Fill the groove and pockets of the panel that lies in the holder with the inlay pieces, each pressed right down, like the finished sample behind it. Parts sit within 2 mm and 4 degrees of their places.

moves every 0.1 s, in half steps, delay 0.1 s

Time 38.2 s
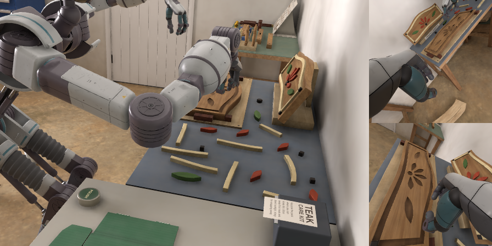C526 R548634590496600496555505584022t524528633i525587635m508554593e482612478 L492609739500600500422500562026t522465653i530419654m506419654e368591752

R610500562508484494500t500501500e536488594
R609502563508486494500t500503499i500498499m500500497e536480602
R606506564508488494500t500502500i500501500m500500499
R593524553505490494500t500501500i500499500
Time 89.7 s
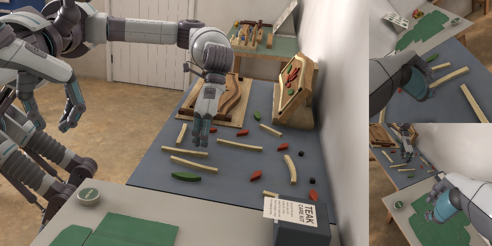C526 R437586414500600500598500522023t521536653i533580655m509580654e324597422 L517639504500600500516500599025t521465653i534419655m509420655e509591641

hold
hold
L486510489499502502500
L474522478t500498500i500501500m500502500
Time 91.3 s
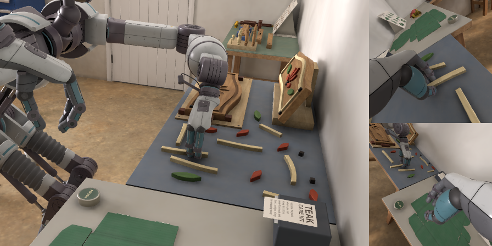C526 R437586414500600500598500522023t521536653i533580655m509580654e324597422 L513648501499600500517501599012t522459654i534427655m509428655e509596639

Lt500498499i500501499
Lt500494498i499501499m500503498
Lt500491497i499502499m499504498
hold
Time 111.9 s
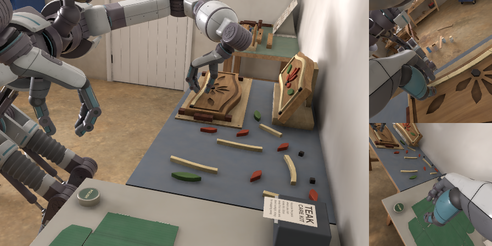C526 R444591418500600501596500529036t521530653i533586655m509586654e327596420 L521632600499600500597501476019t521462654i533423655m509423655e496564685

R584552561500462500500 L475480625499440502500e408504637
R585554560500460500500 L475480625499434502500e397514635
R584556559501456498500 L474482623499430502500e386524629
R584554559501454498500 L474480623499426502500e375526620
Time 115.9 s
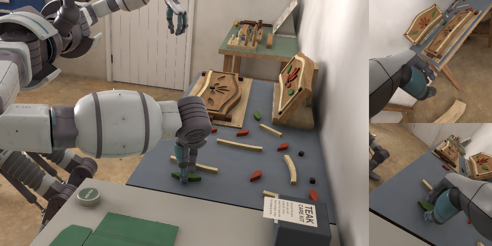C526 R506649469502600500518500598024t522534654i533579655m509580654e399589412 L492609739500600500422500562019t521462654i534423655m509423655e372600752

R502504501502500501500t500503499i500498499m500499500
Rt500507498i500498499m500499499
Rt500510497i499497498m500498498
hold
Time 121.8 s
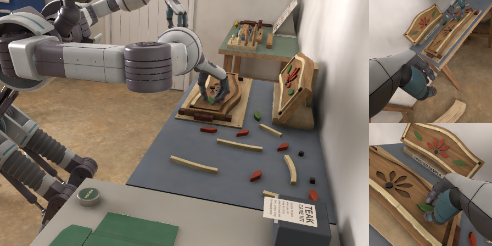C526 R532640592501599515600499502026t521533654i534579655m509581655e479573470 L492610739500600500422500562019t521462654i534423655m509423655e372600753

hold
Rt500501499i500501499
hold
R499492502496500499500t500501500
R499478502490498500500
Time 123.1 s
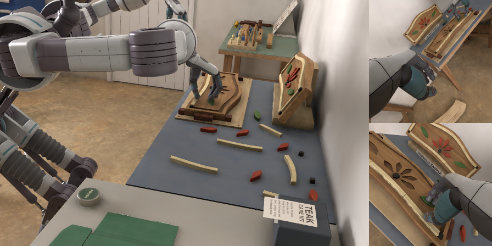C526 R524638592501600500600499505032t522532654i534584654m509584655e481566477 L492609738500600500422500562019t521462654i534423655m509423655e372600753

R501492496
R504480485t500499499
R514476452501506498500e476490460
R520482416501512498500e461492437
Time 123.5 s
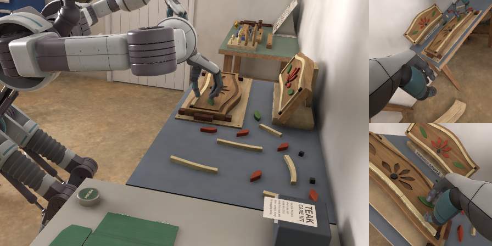C526 R525636590501600500600499505032t521532653i534584654m509584655e481565476 L493610739500600500422500562019t521462654i534423655m509423655e372600753

R525490391500516500500e453500425
R528496381500520500500e448504424
R531498380500524500500t500500501e447502428
R528500381500524500500e446506433
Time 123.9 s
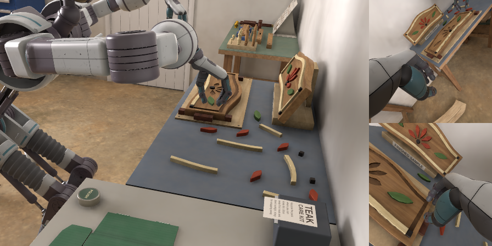C526 R531634566501600500600499491033t521531653i534584654m509584655e471564460 L493609738500600500422500562019t521462654i534423655m509423655e372600753

R528500381500526500500e449510440
R529500379500528500500e449508445
R531500380499528502500e453508451
R531500380499526502500e453512453
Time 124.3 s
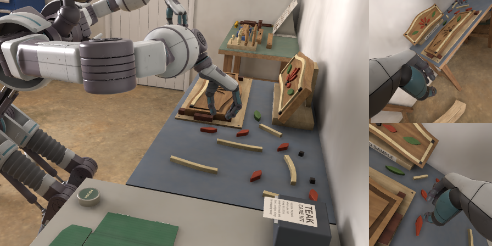C526 R537634539501600501596499471033t521531654i534584654m509584655e459566446 L492610739500600500422500562019t521462654i534423655m509423655e372600753

R530496382498526499500e455504460
R527502379498528499500e455510460
R529498379498528499500e458510466
R530502382500526500500e463506472
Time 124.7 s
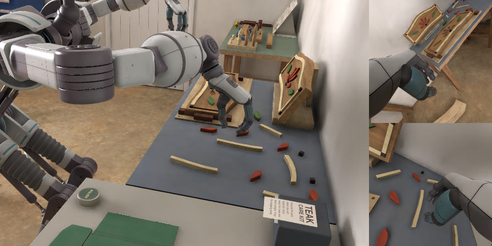C526 R544634513501600501588500453033t521531654i534584654m509584655e449568436 L492609739500600500422500562019t521462654i534423655m509423655e372600753

R531500383498522499500e465508474
R530498382498520499500e468510476
R526510389498518499500e472514480
R523520405498516499500e480512486
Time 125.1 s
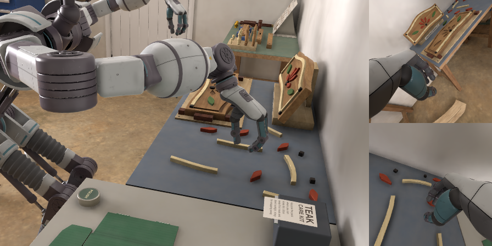C526 R551634487501600501579500439033t521531654i534584654m509584655e441570430 L493609739500600500422500562019t521462654i534423655m509423655e372600753

R515530440497510500500
R507526475498504499500
R502518494
hold
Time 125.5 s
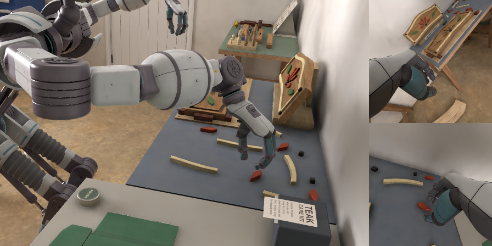C526 R553640476501600500575500434033t521531654i534584654m509584655e438573428 L493610739500600500422500562019t521462654i534423655m509423655e372600753

hold
hold
R518514500
R536528501t500502500m500498500
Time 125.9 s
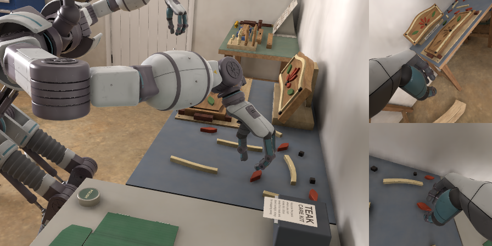C526 R554640476501600500575499434033t521531654i534584654m509584655e438574428 L492609739500600500422500562019t521462654i534423655m509423655e372600753

R530538501500502503500t500503499m500498499
R516538500t500506499i500498500m500497499e514506509
R504532498t500501500m500499500 Le500502500
R500522500t500502500i499500500m500499500
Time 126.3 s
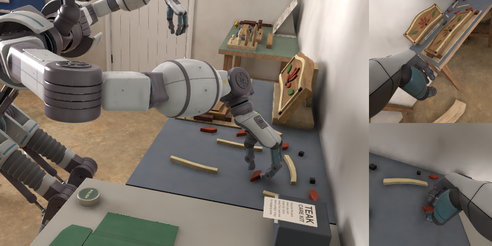C526 R559647476500600500574500433027t521535653i534584654m509582654e443576431 L493609739500600500422500562019t521462654i534423655m509423655e372599753

R499516502t500498500i500499500m500501500e497502497
Re500496500
Le500500500
Rt500501500m500499500
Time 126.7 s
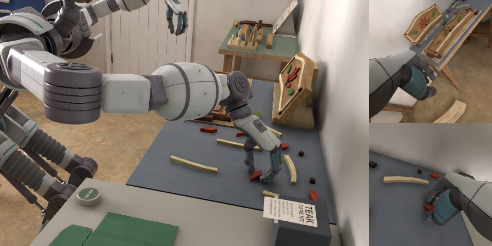C526 R559650476500600500574500433027t521535653i534582654m509582654e443577431 L492610739500600500422500562019t521462654i534423655m509423655e372600753

Rt500503500i500496500m500496500
R498504499
Ri500496500m500496500
Rt500503500i500496500m500496500
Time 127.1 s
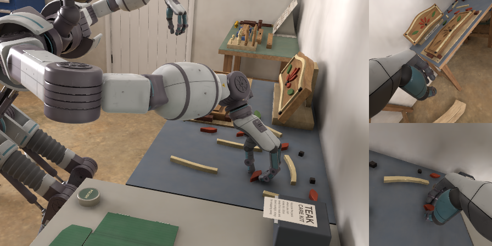C526 R559650476500600500574500433023t522536653i534579654m509579654e443577431 L492610739500600500422500562019t521462654i534423655m509423655e372600753

Ri500496500m500496500
Rt500504500i500496500m500496500
Rt500504500i500496500m500495500
Rt500499500i500496500m500501500
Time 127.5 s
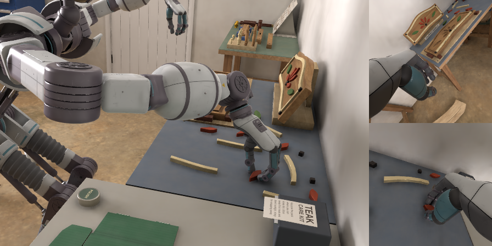C526 R559650476500600500574500433018t522537653i534575654m509575655e443577431 L492609739500600500422500562019t521462654i534423655m509423655e372600753

Rt500499500i500496500
Ri500495500
Rt500503500i499500500m500498500
Rt500507499i499500499m500496499
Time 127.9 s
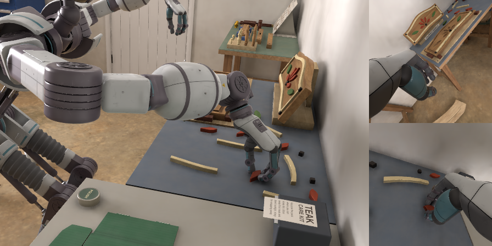C526 R559650476500600500574500433017t522536653i534570655m509576654e443577431 L492609739500600500422500562019t521462654i534423655m509423655e372600753

Rt500509498i499499499m500495499
Rm500497499
R500502500t500508498i500497499m500496498
R500500500
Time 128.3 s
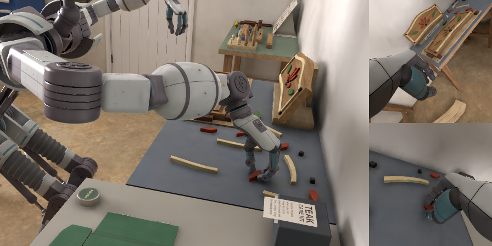C526 R559650476500600500574500433014t522538653i533571654m509575655e443577431 L492609739500600500422500562019t521462654i534423655m509423655e372600753

hold
Rm500496499
hold
hold
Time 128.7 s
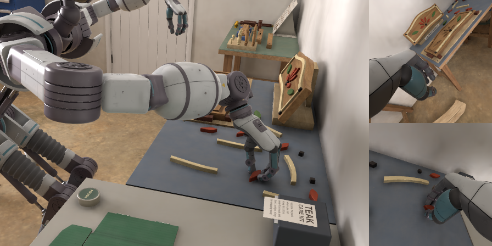C526 R559650476500600500574500433014t522538653i533571654m509575655e443576431 L492609739500600500422500562019t521462654i534423655m509423655e372600753

R500494500
R500486500
R500476500
R500466503500498500500
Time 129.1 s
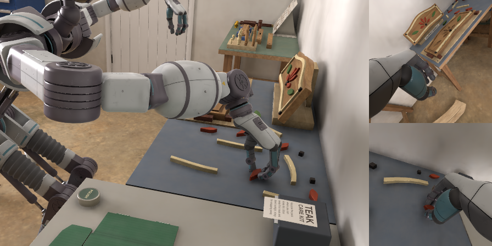C526 R559648476500600500574500433014t522538653i533571654m509575655e443576431 L493610739500600500422500562019t521462654i534423655m509423655e372600753

R497444516501486498500
R494428536501472498500e484476492
R487446569501452498500e484478494
R483474600503436500500e489494494
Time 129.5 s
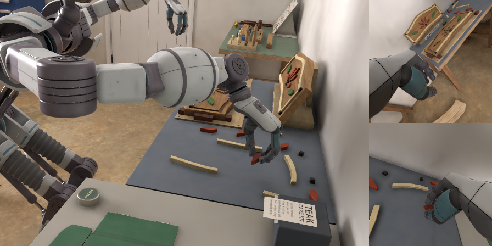C526 R558635482501600500584499445014t522538653i533571654m509575655e441573430 L493609738500600500422500562019t521462654i534423655m509423655e372600753

R481494608504428501500e494506492
R485500604504424501500e498506496
R485504597507424501500e503506500
R485502594507424501500e507508504
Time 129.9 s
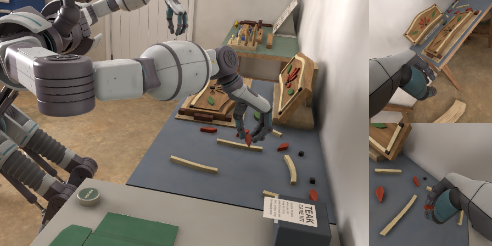C526 R554634505500600502600500496014t522538653i533571654m509575655e440572429 L493610739500600500422500562019t521462654i534423655m509423655e372600753

R485500591506424502500
R486500587507424504500
R486504584507424504500
R488502584507424504500e547526531
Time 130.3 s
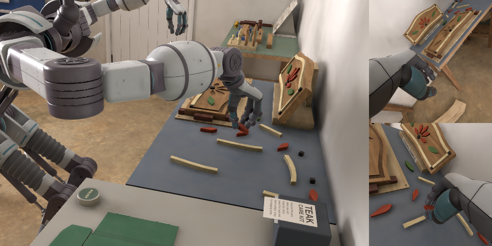C526 R550634524497600503586501550014t522538653i533571654m509575655e444574432 L492610739500600500422500562019t521462654i534423655m509423655e372599753

R488502584506426505500i500499500m499495498e557522541
R488502584503426505500
R488500584503424505500
R487502582503424505500
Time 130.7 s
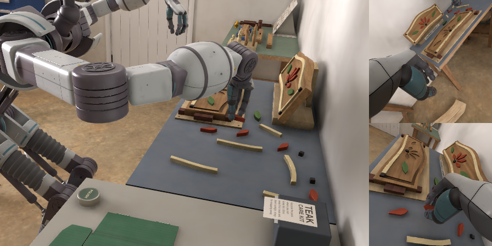C526 R547634542493600502547501588014t522539653i534571654m508575655e456579440 L492609739500600500422500562019t521462654i534423655m509423655e372599753

R488502584503424505500e578524582
R487502585502424507500e581516597
R486500587499424507500e579514606
R486498587499426504500e575508613
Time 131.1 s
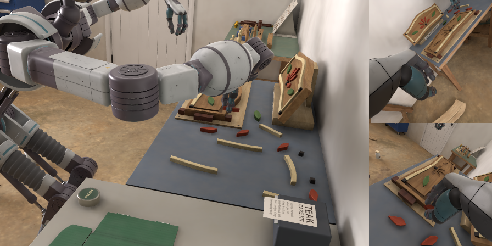C526 R545634559490599499492500600014t522539653i534571654m508575655e472585457 L493609738500600500422500562019t521462654i534423655m509423655e372600753

R486504589498426506500e572506626
R486500592496424505500e565500636
R484502595496424505500e560498648
R483500600495424503500e547494650
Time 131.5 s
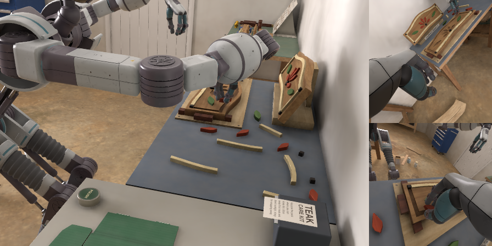C526 R541634578490599492440500580014t522539653i534571654m508575655e487586483 L493609738500600500422500562019t521462654i534423655m509423655e372600753

R481500606495424503500e540490662
R480502610495426503500e528486665
R480504610494432501500e516466660
R480508603494442501500e505468649
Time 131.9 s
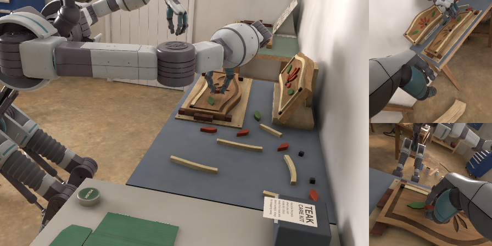C526 R537634600494599486407500536014t522539653i534571654m508575655e495585516 L493610739500600500422500562019t521462654i534423655m509423655e372600753

R484510573496460499500
R491516539498478499500
R498512512498490499500
R500506503
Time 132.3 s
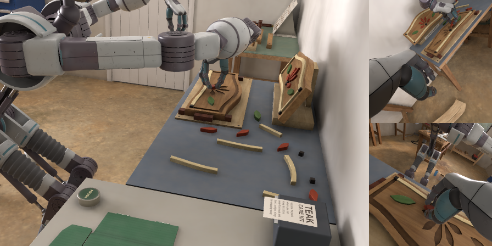C526 R535636614499599483401501511014t522539653i534571654m508575655e496581538 L492610739500600500422500562019t521462654i534423655m509423655e372600753

hold
hold
hold
hold
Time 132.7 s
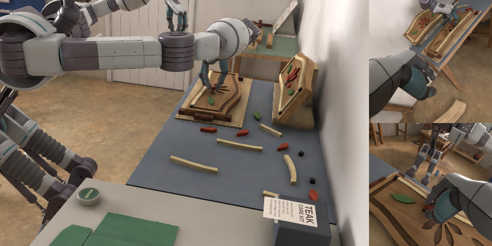C526 R535637614499598483401501510014t522539653i534571654m508575655e495582540 L492610739500600500422500562019t521462654i534423655m509423655e372600753

R501510496503498503500t499506498i499498499
R502518491506494505500
R502516494
R501508498
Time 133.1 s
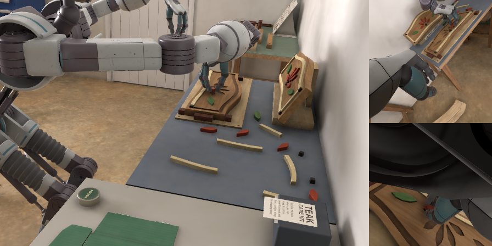C526 R535639613498599485400499508014t522539653i533571654m508575655e496584539 L492610739500600500422500562019t521462654i534423655m509423655e372600753

R499504504
R501504506
R501502506
R501500506
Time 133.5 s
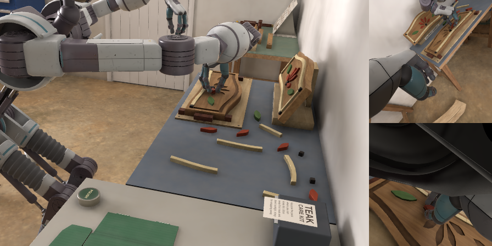C526 R535640614498599485400499508014t522539653i533571654m508575655e496585540 L492609739500600500422500562019t521462654i534423655m509423655e372600753

R500500503
hold
hold
Rt499505499i500499500
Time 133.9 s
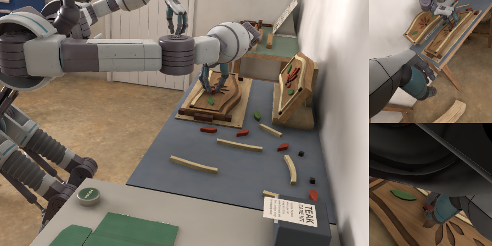C526 R535640614498599485400499507014t522539653i533571654m508575655e496585540 L492609739500600500422500562019t521462654i534423655m509423655e372600753

Rt500502500m500498499
Rt500499500i500501500m500501500
hold
Rt500499500i500501500m500501500
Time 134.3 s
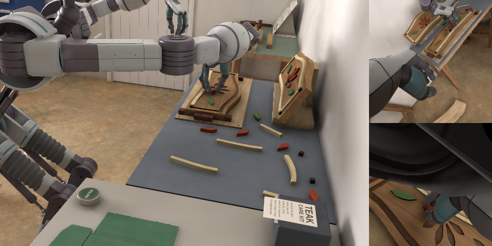C526 R535640614498599485400499507016t522537653i533572654m508576655e496585540 L492609739500600500422500562019t521462654i534423655m509423655e372600753

Rt500499500i500502500m500501500
Rt500497500i500503500m500503500
Rt500495500i500508500m500506500
Rt500496500i500508500
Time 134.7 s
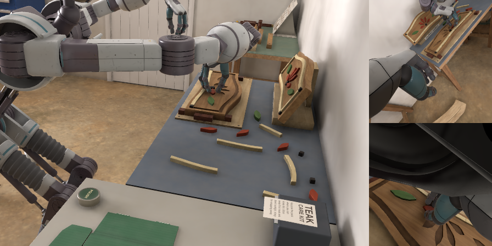C526 R535640614498599485400499508020t522535653i533574654m508578655e496585540 L492610739500600500422500562019t521462654i534423655m509423655e372600753

Rt500498500
R500498500t500501500
R498486499506500499500m501501499
R503476497511502499500i500501500e500486474
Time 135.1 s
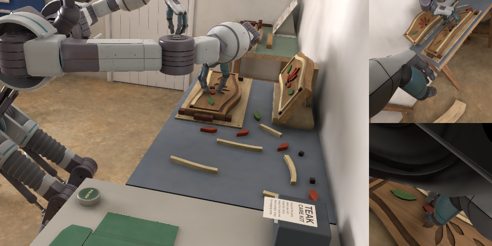C526 R535640614498599486400499507028t521533653i533581654m508582655e496585540 L493610739500600500422500562019t521462654i534423655m509423655e372600753

R526482493520504498500e500490474
R545496493524506496500
R535512495515504497500
R513520500
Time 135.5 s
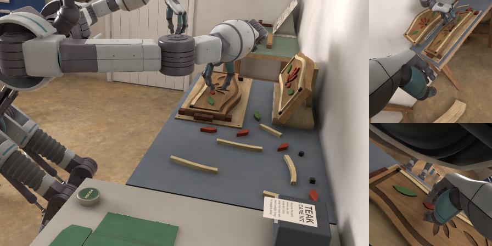C526 R541637613499600499401500511028t522534653i533582654m509582654e496584536 L492609738500600500422500562019t521462654i534423655m509423655e372600753

R500514503
hold
Rm500500501
Ri500501501
